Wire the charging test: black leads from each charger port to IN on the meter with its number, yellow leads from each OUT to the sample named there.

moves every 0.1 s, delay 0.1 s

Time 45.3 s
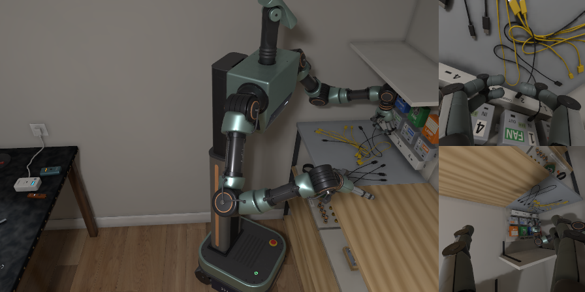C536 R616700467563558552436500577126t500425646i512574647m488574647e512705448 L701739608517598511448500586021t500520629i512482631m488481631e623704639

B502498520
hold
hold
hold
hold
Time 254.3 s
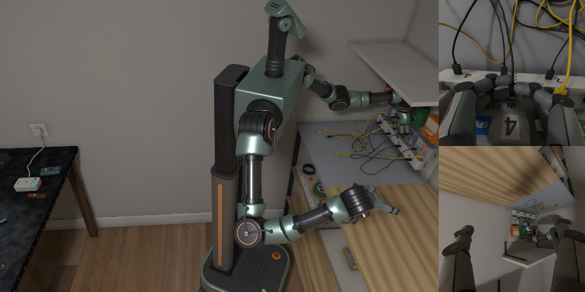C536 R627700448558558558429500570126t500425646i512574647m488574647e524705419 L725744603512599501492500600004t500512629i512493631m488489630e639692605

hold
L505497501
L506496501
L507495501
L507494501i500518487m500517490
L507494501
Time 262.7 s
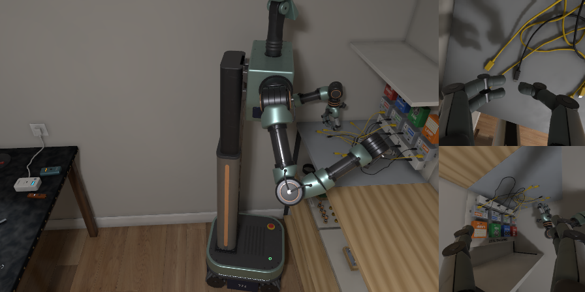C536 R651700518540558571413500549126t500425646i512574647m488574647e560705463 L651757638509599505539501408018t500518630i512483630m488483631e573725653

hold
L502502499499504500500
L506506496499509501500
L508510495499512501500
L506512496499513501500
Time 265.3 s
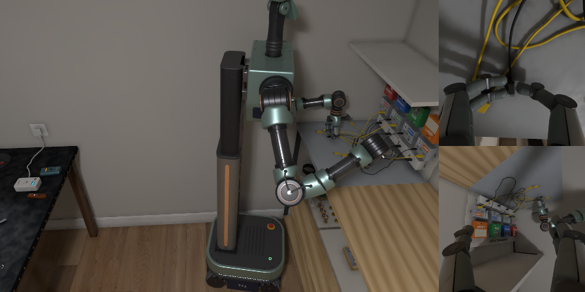C536 R652700517540558571413500549126t500425646i512574647m488574647e560705462 L654771636503600500506500400011t500514628i512486629m488486629e575725650

Lt500503501
L499501500t500501500
hold
Li500499501
L499501501501500500500
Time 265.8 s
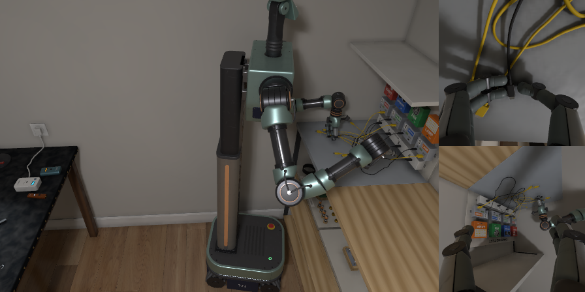C536 R651700517540558571413500549126t500425646i512574647m488574647e560705462 L654771636503600500507500400015t500517629i512485630m488485630e575725649

L499500500504500499500i500498501
L498500500507500498500i500498502
L498500500505500498500i500497502
hold
L499500501
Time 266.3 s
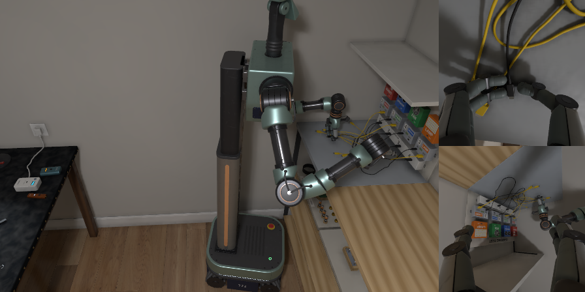C536 R651700517540558571413500549126t500425646i512574647m488574647e560705462 L654771635505600507506507400015t500517629i512484631m488485630e573726645

hold
Lt500500501
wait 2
Li500499501
Lt500496500i500504500m500504500
Li500505500m500505500
Lt500496500i500505500
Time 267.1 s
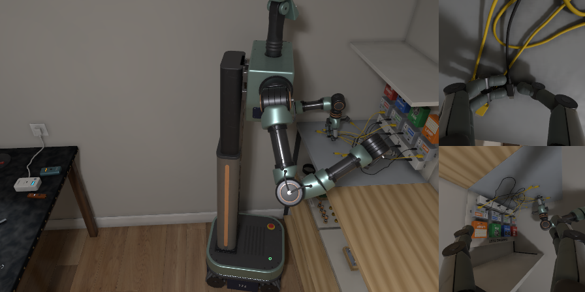C536 R651700517540558571413500549126t500425646i512574647m488574647e560705462 L654771636505600507506507400012t500514629i512485631m488486630e573726645

Lt500497500i500505500m500505500
Lt500502500i500505500m500499500
Lt500501500i500501500m500501500
Lt500493495i500506496m500507496
Lt500485491i500511493m500513493
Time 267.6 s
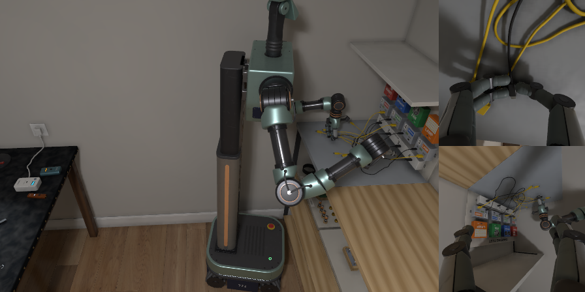C536 R651700517540558571413500549126t500425646i512574647m488574647e560705462 L654771636505600507507507400008t500514629i512490631m488488631e573726645

Lt500480486i500515490m500517489
Lm500517490
Li500514491
Li500515491
Lt500481486
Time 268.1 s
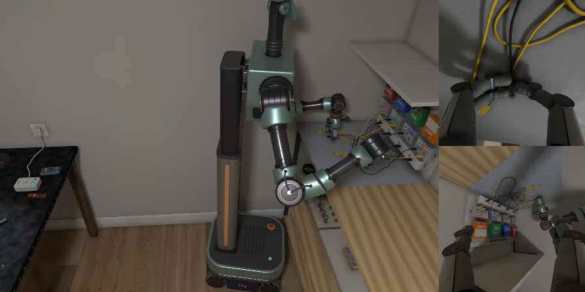C536 R651700517540558571413500549126t500425646i512574647m488574647e560705462 L654771636505600507507507400005t500512629i512491630m488489631e573726645

hold
L500498499499498501500
L500496497498496502500
L501495491497490502500
L502497487496484503500
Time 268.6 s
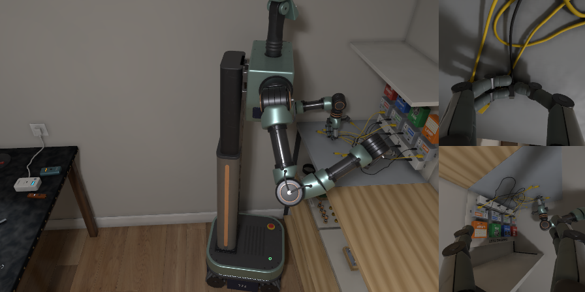C536 R651700517540558571413500549126t500425646i512574647m488574647e560705462 L654771635503600505511505401004t500512629i512492630m488489631e575726644

L503500484495481503500
L503502485496481502500
L501504490498486501500
L500503495499492500500t500481485m500518489
L499502499t500486489i500510493m500513492
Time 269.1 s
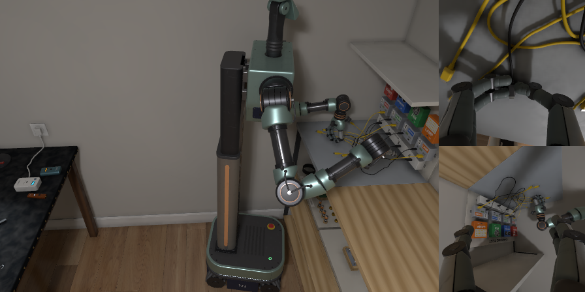C536 R651700517540558571413500549126t500425646i512574647m488574647e560705462 L655771628499600500538501408004t500512629i512491630m488489631e578726640

L499503500t500496496i500501498m500503497
L499503500500500500500t500504500i500494501m500496500
Lt500505500i500492501m500495500
Lt500506501i500492502m500495501
Li500493502
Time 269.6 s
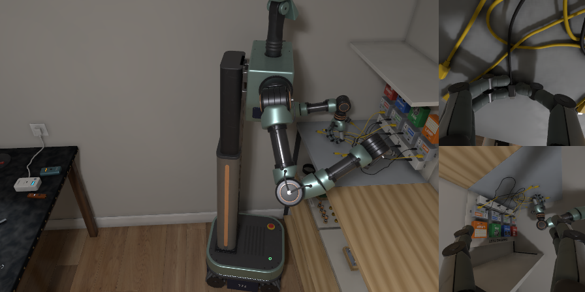C536 R651700517540558571413500549126t500425646i512574647m488574647e560705463 L655772627499600500540500408011t500515628i512487629m488486629e578726639

Lt500504502m500496502
hold
L498502502500500500500m500497502
L498501502500498501500t500502502i500497502
L498501502500496501500
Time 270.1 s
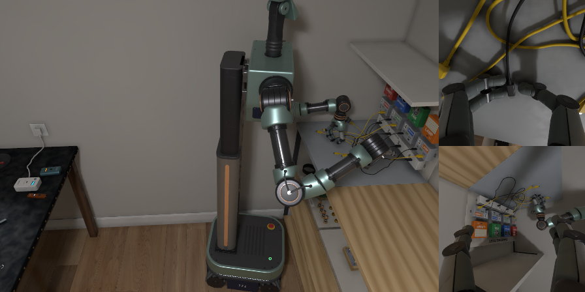C536 R651700517540558571413500549126t500425646i512574647m488574647e560705462 L655772627499600500541500409017t500518629i512483630m488484630e579726639

Lt500498500i500500501m500501500
Lt500495498i500503499m500504499
Lt500492496i500506497m500506497
L499501501i500505498
Lt500499502i500502501m500502501
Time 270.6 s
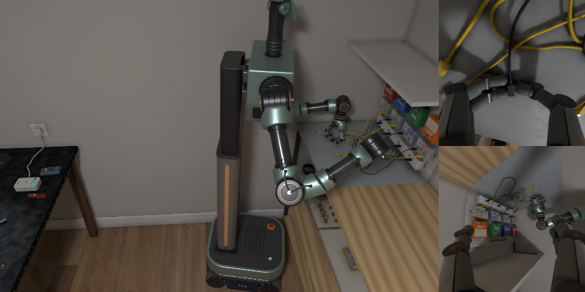C536 R651700517540558571413500549126t500425646i512574647m488574647e560705462 L655772627498600500544501410008t500512627i512487628m488487629e579726640

Lt500504503i500498502m500498502
Lt500496498i500504499m500505499
Lt500488492i500510495m500511494
Lt500483488i500514492m500515491
Lt500483489i500514493m500515492
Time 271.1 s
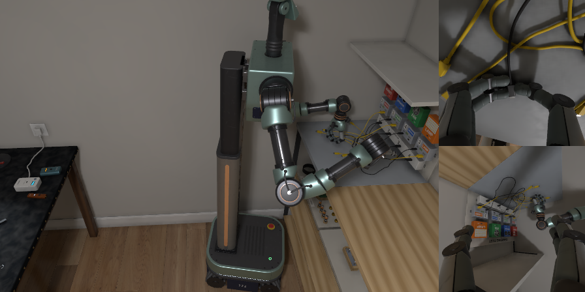C536 R651700517540558571413500549126t500425646i512574647m488574647e560705462 L655772627498600500544500410005t500511627i512490628m488489628e579726640

hold
hold
Lt500482488i500513493m500515493
Lt500483488
Lt500488492i500509496m500511495
Lt500498497i500500499m500502499
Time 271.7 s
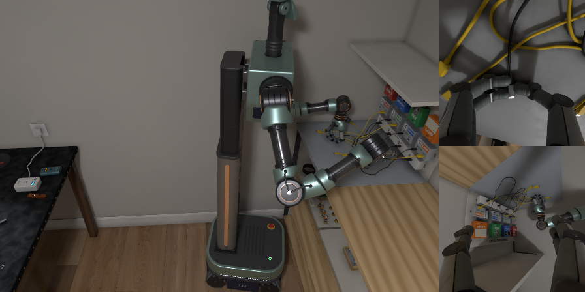C536 R651700517540558571413500549126t500425646i512574647m488574647e560705462 L655772627498600500544500410004t500511628i512490629m488489629e579726640

Lt500505501i500494501m500495501
Lt500506501i500493501m500494501
Lt500507502i500493502m500494501
hold
Lt500504502i500496502m500496502
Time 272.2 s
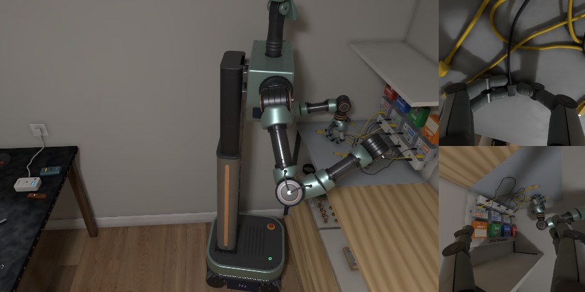C536 R651700517540558571413500549126t500425646i512574647m488574647e560705462 L655772627498600500544500410016t500517629i512484630m488484630e579726640

Lt500503502
L500500501500498499500m500498501
L500500501501497497500m500499501
hold
Lt500498499i500501499m500501499
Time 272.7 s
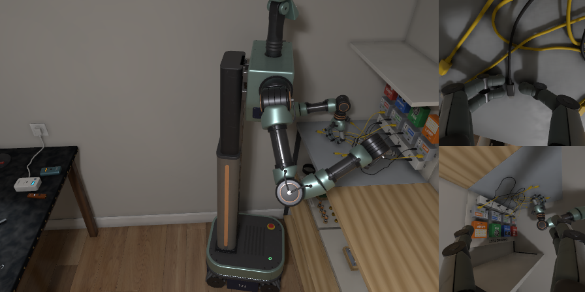C536 R651700517540558571413500549126t500425646i512574647m488574647e560705462 L655771627501600501546500411020t500519630i512482631m488482631e577726639

Lt500494497i500504498m500504498
Lt500491496i500507497m500506497
Lt500492496i500507497m500506497
Lt500503502i500499501m500499501
Lt500506503i500496502m500497502
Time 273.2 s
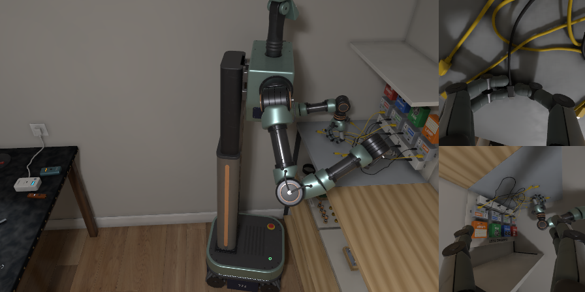C536 R651700517540558571413500549126t500425646i512574647m488574647e560705462 L656772627501600501546500411008t500512627i512487629m488486628e577726639

Lt500507504m500496503
Lt500503502i500498501m500498502
Lt500502501
Lm500499501
L500499501
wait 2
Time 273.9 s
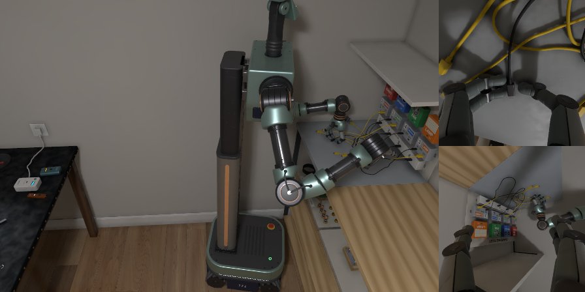C536 R651700517540558571413500549126t500425646i512574647m488574647e560705462 L656771627501600501546500411017t500518630i512484630m488484631e578726639

Lt500499500
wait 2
Lt500495500i500505500m500505500
hold
Lt500495500i500505500m500505500
Lt500496500i500505500m500505500
Lt500502500i500505500m500501500
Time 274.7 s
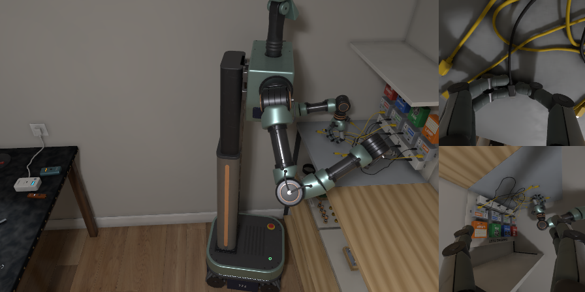C536 R651700517540558571413500549126t500425646i512574647m488574647e560705462 L656771628501600501546500411007t500513630i512488631m488488631e578726639

Lt500496496i500505497m500505497
Lt500487491i500510493m500512493
Lt500480486i500515490m500517490
Lm500517490
hold
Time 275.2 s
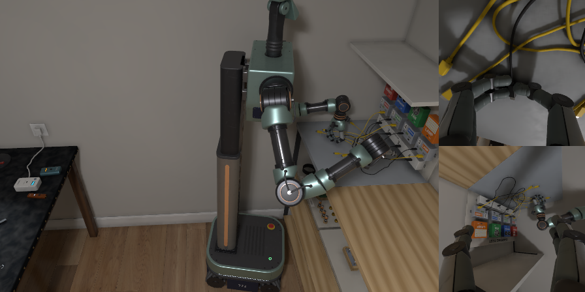C536 R651700517540558571413500549126t500425646i512574647m488574647e560705462 L656771628501600501546500411003t500510628i512492629m488489630e578726639

Lt500484489
Lt500485490i500512493m500515491
Lt500487492i500510494m500514492
Lt500489494i500509495m500512494
Lt500491495i500508496m500511495
Lt500495497i500503498m500506496
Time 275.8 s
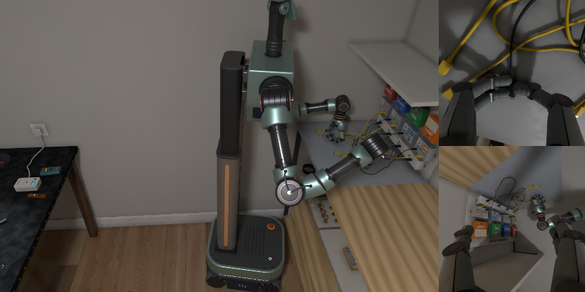C536 R651700517540558571413500549126t500425646i512574647m488574647e560705462 L656771628501600501546500411003t500510628i512492630m488489631e578726639

Lt500503500i500496500m500499498
Lt500507501i500492500m500494499
Lt500508502i500491501m500494500
hold
Lt500502501i500497501
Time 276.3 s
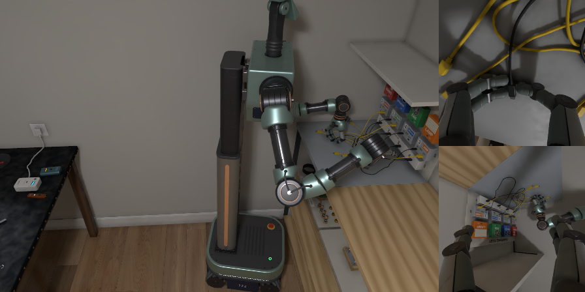C536 R652700517540558571413500549126t500425646i512574647m488574647e560705462 L656772627501600501546500411016t500517629i512484630m488484630e578726639

hold
hold
hold
L499499501500494500500i500501500
L498499501500489499500
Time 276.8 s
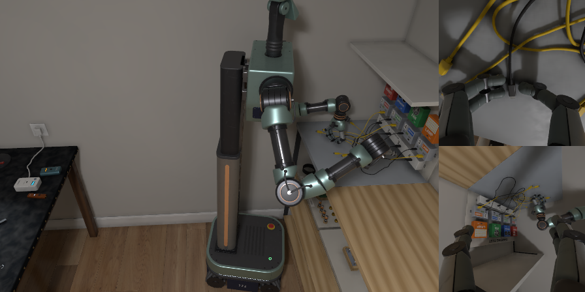C536 R651700517540558571413500549126t500425646i512574647m488574647e560705462 L656771627501600501546500411019t500518630i512482631m488483631e578726639

L498499501500491499500
L499499501
hold
hold
L499499500501500499500
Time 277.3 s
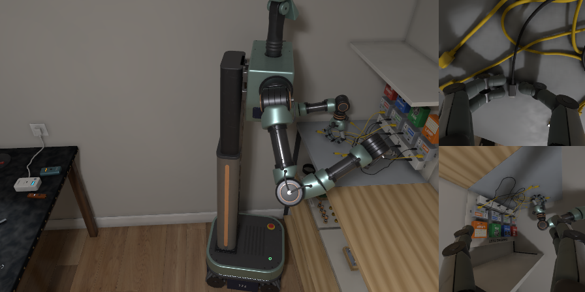C536 R651700517540558571413500549126t500425646i512574647m488574647e560705462 L655771628501600501555500417018t500518630i512483631m488483631e577726639

L499499500502500498500
hold
hold
Lt500495500i500504500m500504500
Li500505500m500505500
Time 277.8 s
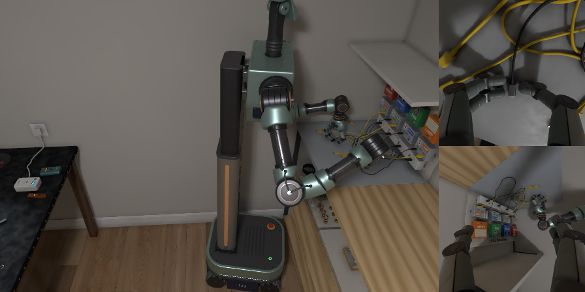C536 R651700517540558571413500549126t500425646i512574647m488574647e560705462 L655771628503600503555501417014t500516630i512485631m488484631e576726638

Lt500495500i500505500m500505500
Lt500496500i500505500m500505500
Li500505500m500505500
Lt500502500i500505500m500500499
Lt500497497i500504498m500504498
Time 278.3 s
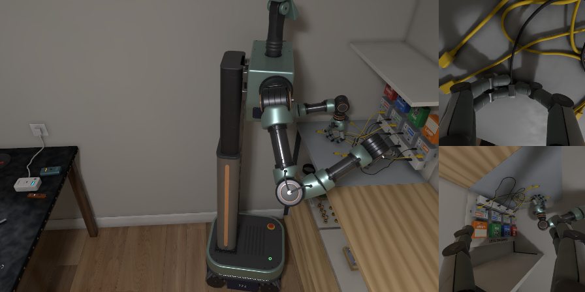C536 R651700517540558571413500549126t500425646i512574647m488574647e560705462 L655771628503600503555501417007t500514631i512491632m488488631e576726638

Lt500488492i500509494m500510494
Lt500481487i500514490m500516491
Lt500480486i500515490m500517490
hold
hold
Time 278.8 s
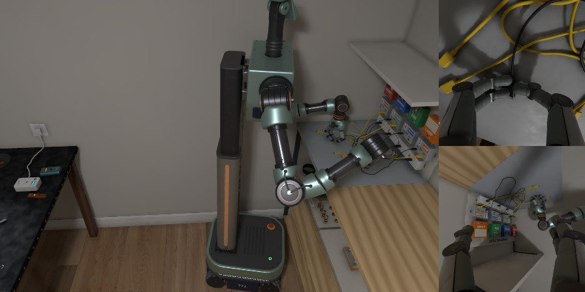C536 R651700517540558571413500549126t500425646i512574647m488574647e560705462 L656771628503600503555500417002t500510628i512492630m488489631e576726638

Li500516489m500518489
L499501501
hold
L499499501
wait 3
L499500500t500482487
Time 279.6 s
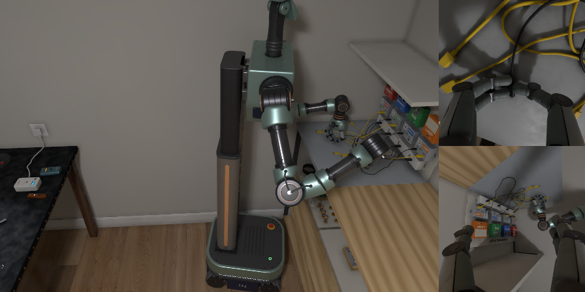C536 R651700517540558571413500549126t500425646i512574647m488574647e560705462 L656771628503600503555501417002t500510628i512492631m488489631e576726638

Lt500486490i500513492m500514491
Lt500496497i500503497m500505496
Lt500505501i500494500m500496499
Lt500507501i500492500m500494499
Lt500508502i500491501m500494500
Lt500505501i500496500m500497500
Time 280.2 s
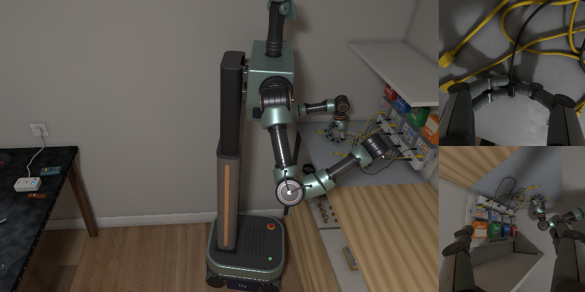C536 R651700517540558571413500549126t500425646i512574647m488574647e560705462 L656771628503600503555501417014t500516629i512485631m488485630e576726638

Lt500501500m500499500
hold
hold
hold
L500499501498499502500
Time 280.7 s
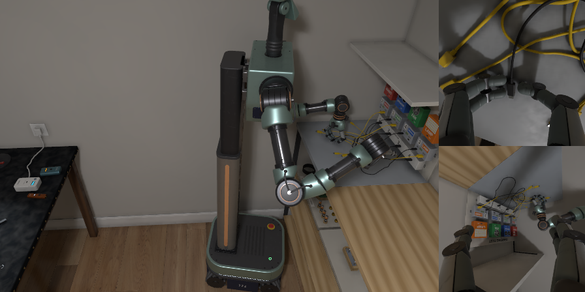C536 R651700517540558571413500549126t500425646i512574647m488574647e560705462 L655771628503600503555501417016t500517629i512484630m488484630e576726638

L500499501497498504500
hold
hold
L499499501499500500500
hold
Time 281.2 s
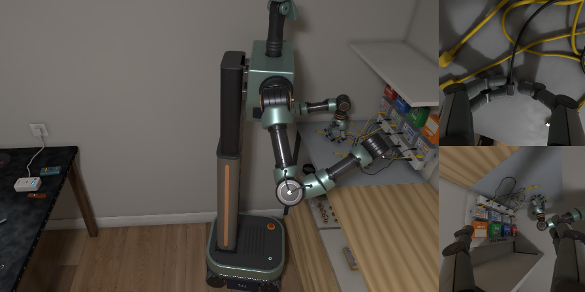C536 R651700517540558571413500549126t500425646i512574647m488574647e560705462 L656771628499600499557500418016t500517629i512484630m488484630e578726640

hold
hold
L498500501
Lt500495500i500504500m500504500
L498499501i500505500m500505500
Lt500495500
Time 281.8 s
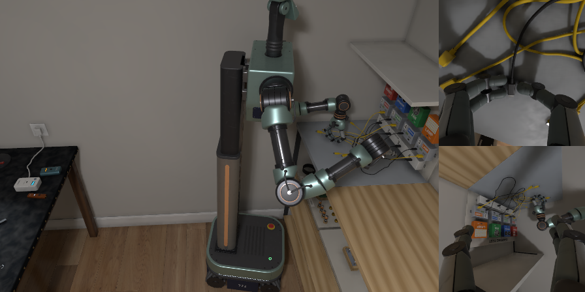C536 R651700517540558571413500549126t500425646i512574647m488574647e560705462 L655771628499600499557500418010t500514629i512487630m488486630e578726640

L499499501t500497500i500505500m500505500
Lt500502500i500505500m500500501
Li500505500m500499500
Lt500500499i500500499m500501499
Lt500498499i500499499m500502499
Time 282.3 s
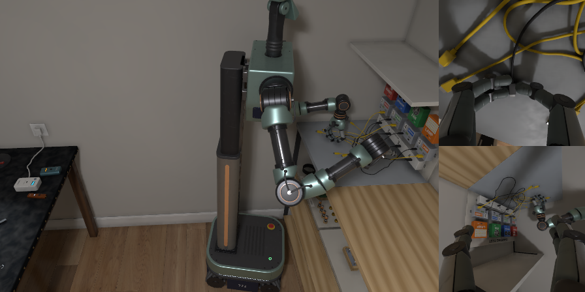C536 R651700517540558571413500549126t500425646i512574647m488574647e560705462 L655771628499600499557500418007t500514629i512492631m488488631e578726641

hold
hold
L499501501
L499504501
L499505500
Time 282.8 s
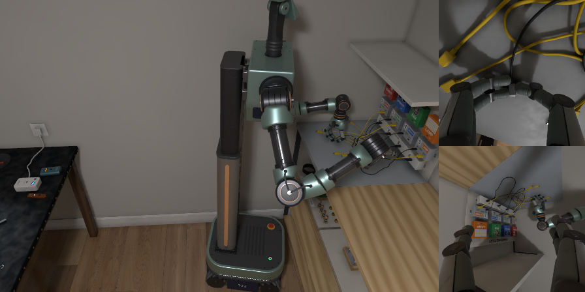C536 R651700517540558571413500549126t500425646i512574647m488574647e560705462 L655771628500600499557500417006t500513629i512490630m488489630e578726641

L499506500i500501500
hold
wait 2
Lt500495498i500504499m500505498
Lt500494498
hold
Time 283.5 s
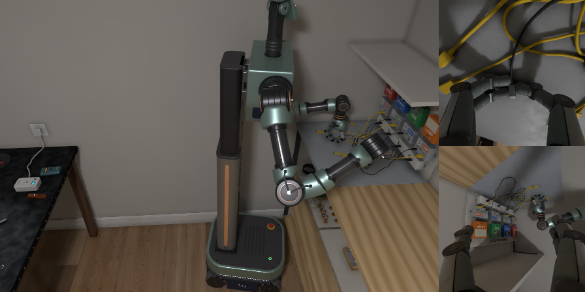C536 R651700517540558571413500549126t500425646i512574647m488574647e560705463 L655772628500600499557500418005t500513628i512491629m488489630e578726640

Lt500494497i500504498m500506498
Lt500493497i500505498
Lm500507497
hold
Lt500492496i500506498m500508497
hold
Lt500491495i500507497
hold
Lt500490495m500509496
hold
Lt500489494i500508496m500510495
L499504501
L499505501
Lt500488493i500510496m500511495
hold
Lt500487492i500510495m500512494
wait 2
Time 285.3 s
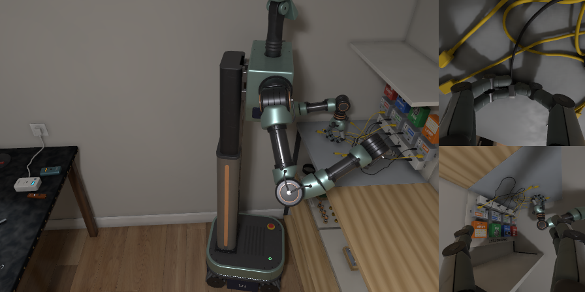C536 R651700517540558571413500549126t500425646i512574647m488574647e560705463 L655772628500600499557499418005t500512628i512491629m488489630e578726641

L499493501500501501500t500486491i500511494m500513493
L501482502500504501500
L508473506501515500500t500484490i500512493m500515492
L514470510501527500500
L520475513501535500500t500484489i500513491m500516491
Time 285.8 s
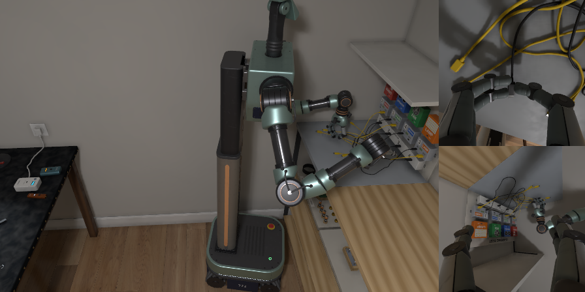C536 R651700517540558571413500549126t500425646i512574647m488574647e560705462 L659761630499600500533501406004t500511629i512491631m488488631e583725642

L524481515500540501500t500483488i500515490m500517490
L524487516500542501500
L522490515500541501500
L521491513500541501500t500482487m500518489
L520491513500541502500
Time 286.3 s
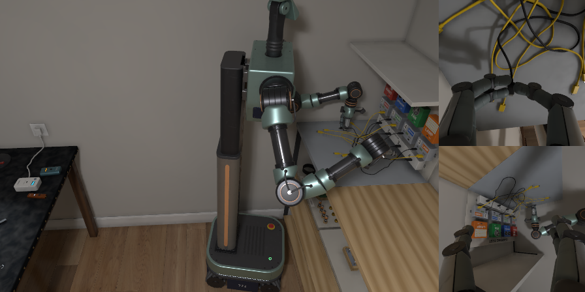C536 R652700517540558571413500549126t500425646i512574647m488574647e560705462 L671756637498600501468501405004t500511629i512491631m488488631e596720648

L520491512500541502500t500481486i500516489m500519488
L519491512500541502500
L519491512501541502500
L518491512501541502500
L517491511502541502500
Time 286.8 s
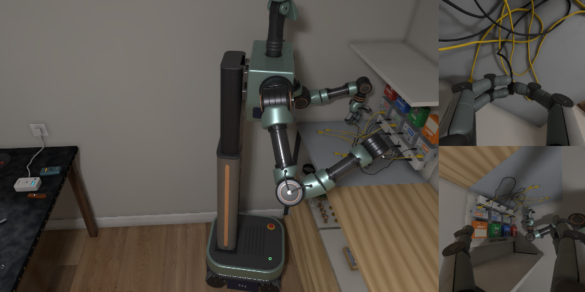C536 R651700517540558571413500549126t500425646i512574647m488574647e560705462 L681752644495600504413498451004t500511629i512491631m488488632e607714649

L517491511502541501500
L517490511502541501500
L517489512502541501500
L517489512503541501500
L517489512503542501500
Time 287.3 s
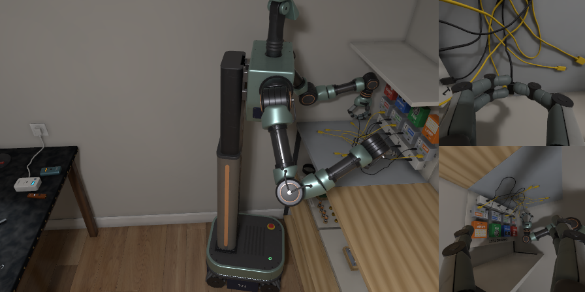C536 R651700517540558571413500549126t500425646i512574647m488574647e560705462 L691747650498599510402496522004t500511629i512491631m488488632e614709649

L518489512503542500500
L519488513503542499500
L520488515503542499500
L521487515503542499500
L524490517503542499500
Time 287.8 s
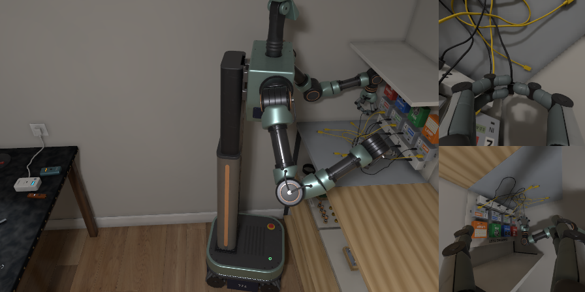C536 R651700517540558571413500549126t500425646i512574647m488574647e560705462 L701741657508599513443494582004t500511629i512491631m488488632e619704651

L527494519502540498500
L528501520502533498500
L526506519501523498500
L521509514501513499500
L515508510
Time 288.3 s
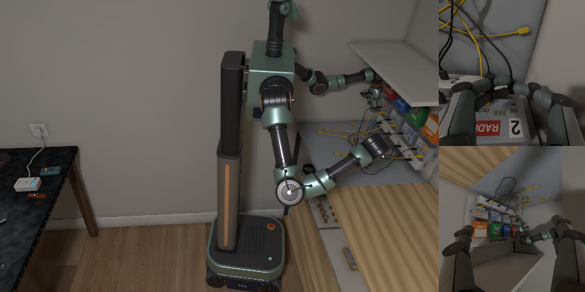C536 R652700517540558571413500549126t500425646i512574647m488574647e560705462 L715743666516598509489493599004t500511629i512491631m488488632e627695654

L507505505
hold
hold
hold
hold
